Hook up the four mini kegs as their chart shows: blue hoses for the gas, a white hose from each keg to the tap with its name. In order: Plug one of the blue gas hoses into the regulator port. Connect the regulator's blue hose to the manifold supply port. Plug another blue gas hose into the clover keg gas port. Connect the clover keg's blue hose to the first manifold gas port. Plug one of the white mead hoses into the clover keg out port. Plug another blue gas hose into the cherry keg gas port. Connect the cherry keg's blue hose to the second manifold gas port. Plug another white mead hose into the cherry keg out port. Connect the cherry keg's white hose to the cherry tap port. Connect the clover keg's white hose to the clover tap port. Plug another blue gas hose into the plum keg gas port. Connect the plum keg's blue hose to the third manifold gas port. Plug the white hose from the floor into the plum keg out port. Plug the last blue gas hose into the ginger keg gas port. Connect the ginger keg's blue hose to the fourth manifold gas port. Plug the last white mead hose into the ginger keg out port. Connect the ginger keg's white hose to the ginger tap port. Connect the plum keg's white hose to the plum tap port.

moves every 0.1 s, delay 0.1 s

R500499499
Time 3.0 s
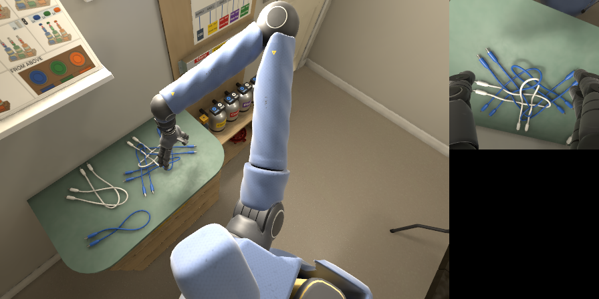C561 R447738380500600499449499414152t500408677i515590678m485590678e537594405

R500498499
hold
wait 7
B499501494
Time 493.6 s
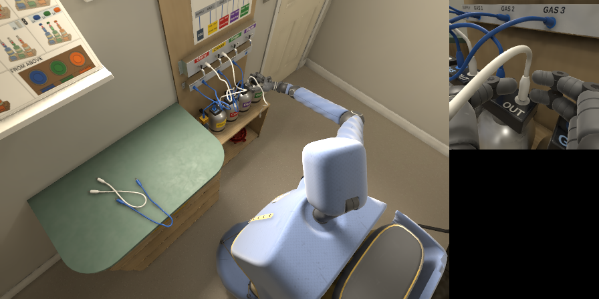C561 R550786549403505523523492597019t500479659i515520660m485519660e678736429

R493495501494500507500t500504500i500496500m500496500
R494497500495500505500t500505500i500495500m500495500
Rt500505500i500495500m500495500
Rt500499500i500495500m500501500
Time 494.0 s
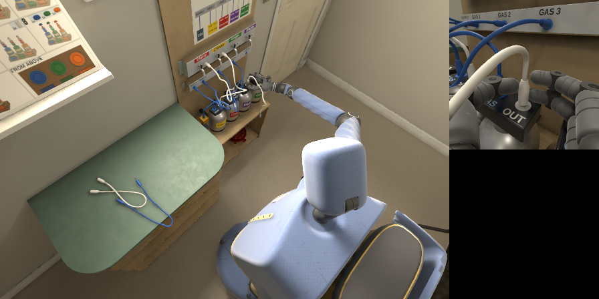C561 R548785550403500523523500597012t500482659i515516660m485517661e675740428

Ri500495500
Ri500495500
R500498499i500495500
Rt500502499i500499499m500499499
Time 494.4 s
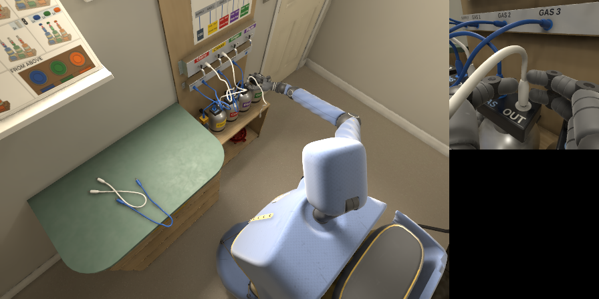C561 R548785550403500523523500597012t500480659i515512661m485518660e675740428

Rt500507497i500496497m500495498
Rt500510495i500494496m500493497
hold
Rt500510495i500492496m500493497
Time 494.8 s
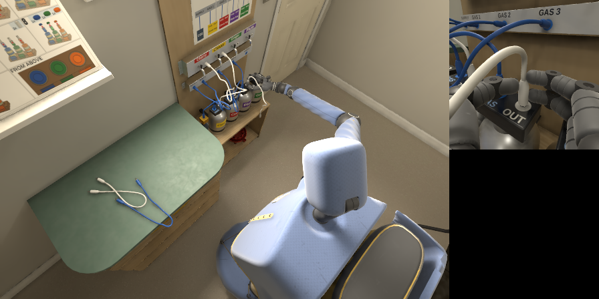C561 R548785550403500523523500597009t500482658i515511660m485516659e675740428

Rt500512494i500490495m500491496
Rt500512493m500490496
Rt500512493i500490495
hold
R500500499i500489495
R500502498
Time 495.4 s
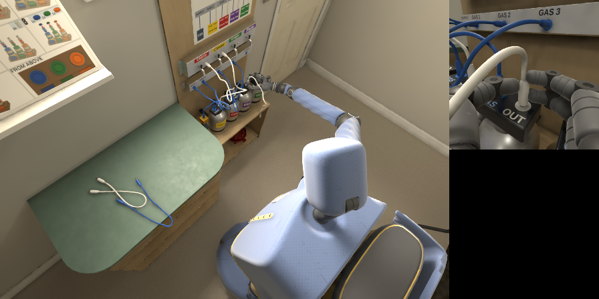C561 R548785550403500523523500597008t500483658i515511660m485516659e675740428

R500504498t500513492m500490495
R501506498t500515491i500487493m500488494
R501508498t500517490i500486492m500487493
R501510498i500485492m500486493
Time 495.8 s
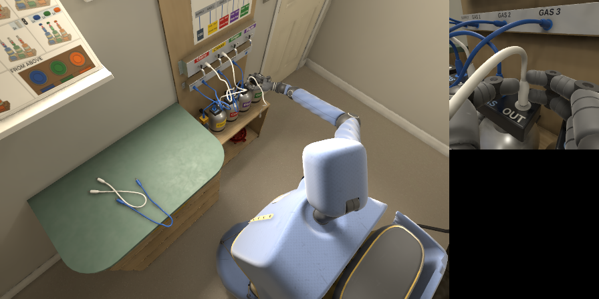C561 R549786550403500523523499597008t500483658i515511660m485516660e675740428

R500512498t500517489
R500513498
hold
R501512498
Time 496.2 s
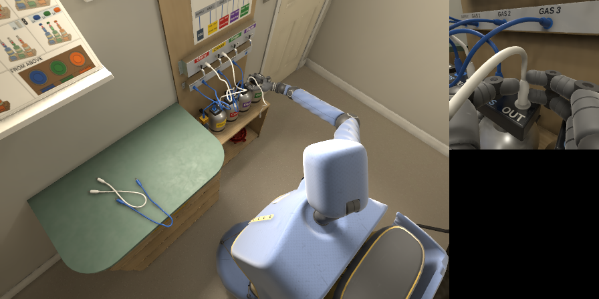C561 R548787550403500523523499597007t500483658i515511660m485515660e674741429

hold
hold
hold
R501504497e498502500
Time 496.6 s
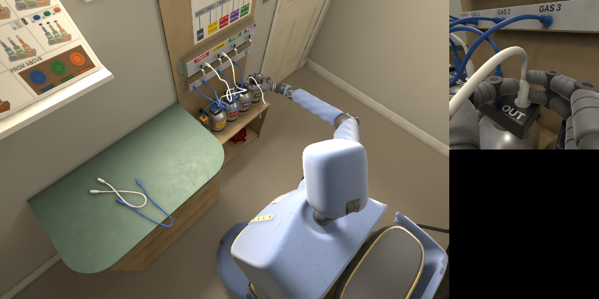C561 R548787550403500523523499597007t500483658i515511660m485515659e674741429

R501501497t500517490
R501501497t500512493i500492495m500491495
Rt500500498i500504498m500501498
R501501497t500492501i500512500m500508500
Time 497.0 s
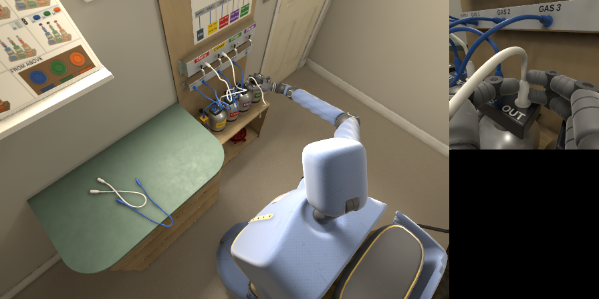C561 R548787550403501523523500597008t500483658i515511660m485516660e674740429

Rt500491501i500512500m500508500
Rt500492501i500510501m500507501
Rt500497500i500504501m500505501
hold
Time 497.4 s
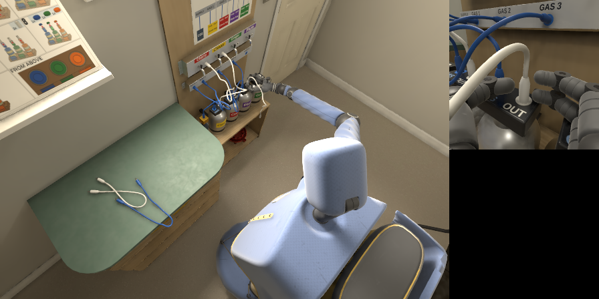C561 R549788549403500523523500597028t500474659i515524660m485524660e675740428

Rt500501500
R504497498i500499500
R509496496
R517494494m500499500
R524491491502499498500m500498500
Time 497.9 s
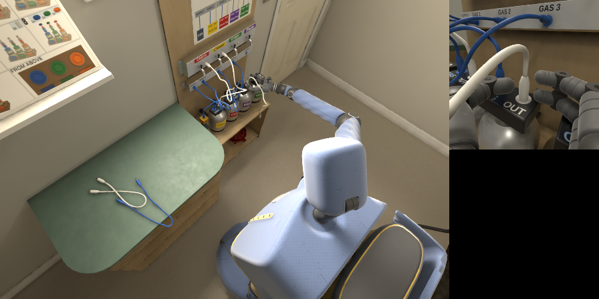C561 R551787549403500523523500597027t500475659i515524660m485526660e678739427

R533487488507495493500
R542482485511492488500
R548478483515488484500
R550477481518485482500
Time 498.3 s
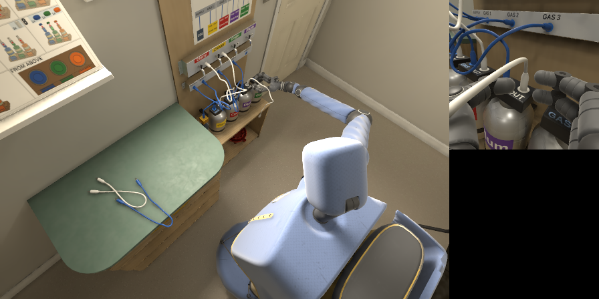C561 R565783544402509517516486598026t500475659i515523660m485524660e689721427

R545478483517484484500
R538482484513485487500t500498500
R537483485511486489500
R541481484510486489500t500495499
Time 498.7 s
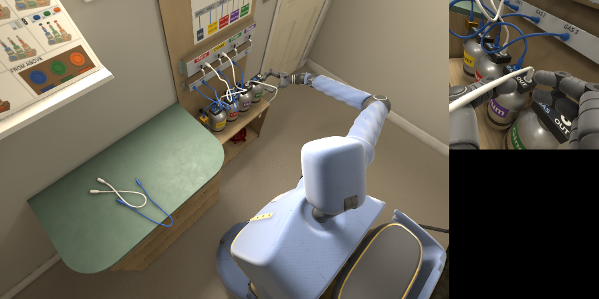C561 R577777540403526503493463593022t500479659i515523660m485524660e694702430

R542480483507487491500t500493499
R541481483504489492500t500491499
R524490488504491494500t500498500
R511497493503492495500t500501500
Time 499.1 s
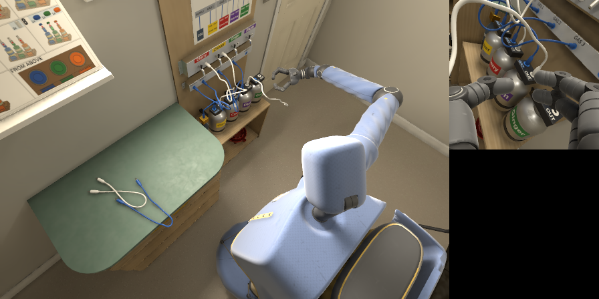C561 R593771535407535494477453585028t500473658i515523660m485524660e697691429

R509497496503492496500
R511494494504492496500
R513491491505492497500
R513491490505492497500
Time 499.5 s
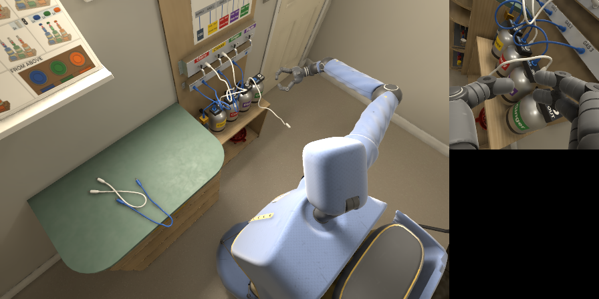C561 R597770534409540487466450580027t500474658i515523660m485524660e694689432

R512491490504492497500
R512489489505492497500
R513487486507491498500
R514485484508490498500
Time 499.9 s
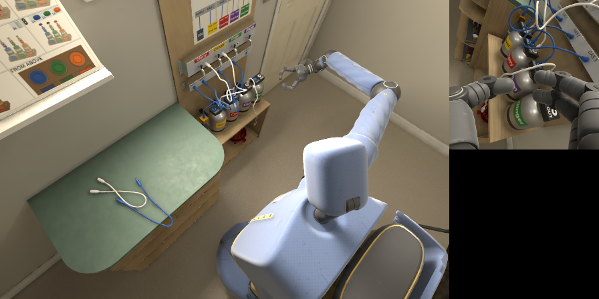C561 R603767531412544481457445571027t500474658i515523660m485524660e692686434

R513485484508490498500
R510483483508492500500
R504480479508496502500
R501476475509498504500
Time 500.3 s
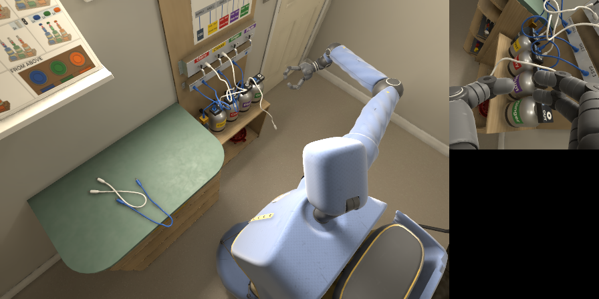C561 R609761526415547477449437559027t500474658i515523660m485524660e697681430

R499472475509500506500
R495472476509502508500e532482463
R491473476509504509500e531490461
R488471475509505511500e531493459
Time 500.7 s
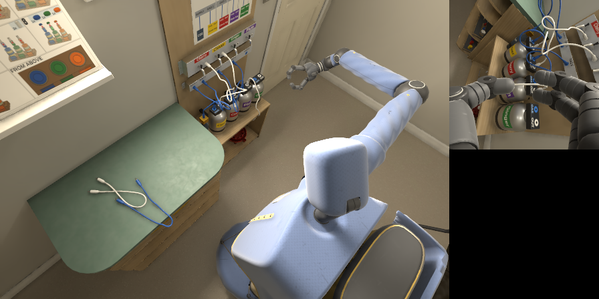C561 R608752517412544482454428551027t500474658i515523660m485524660e709673418

R488466468511507513500e536494450
R487460462512508515500
R484457461513509516500
R481453458514509518500
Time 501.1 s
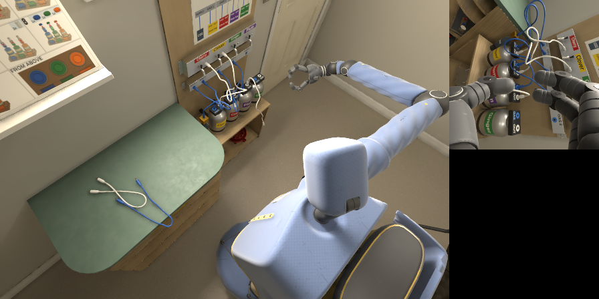C561 R604740507406532494468416544027t500474658i515523660m485524660e721670402

R480450456516510519500
R480448454516510520500
R480448453516510520500e518522453
R479448454515509520500e513528460
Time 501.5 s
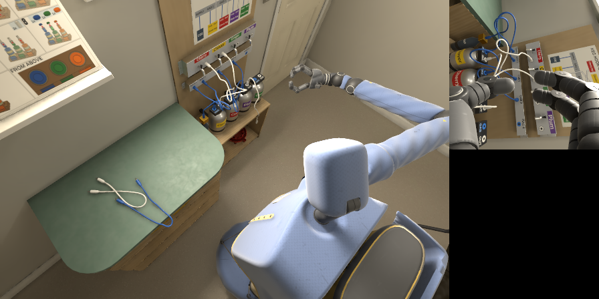C561 R596717487401504513499403525027t500474658i515523660m485524660e735675375

R478449455515509520500e509528468
R474456459513508517500
R469464463510507512500
R459480471504504504500
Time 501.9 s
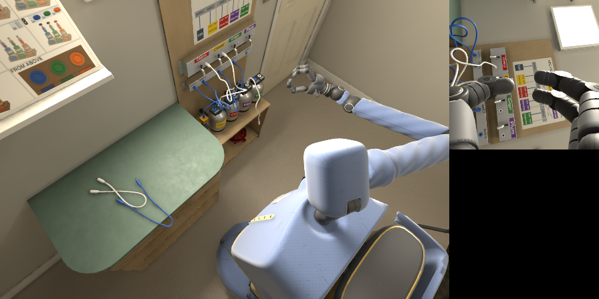C561 R587698469405477523525403506027t500474658i515523660m485524660e738683365

R450495479498501497500e494499520
R442508486493498491500e492494532
R439515489490497486500e487490539
R437518491489497484500e483490546
